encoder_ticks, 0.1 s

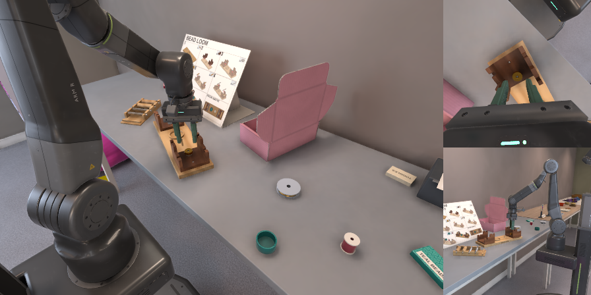R joints -26 18 109 0 53 161, 401 92 91, 1 0 -100, -70 71 0, 38. Torso joints 387. Base. Camera 54 -440 514, 55 59 -59, 72 -70 -3
1756,2256,3285,2049,2646,3879,38,387,0,0,2048

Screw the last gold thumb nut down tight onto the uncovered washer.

1743,2246,3238,2044,2705,3787,38,387,0,0,2048
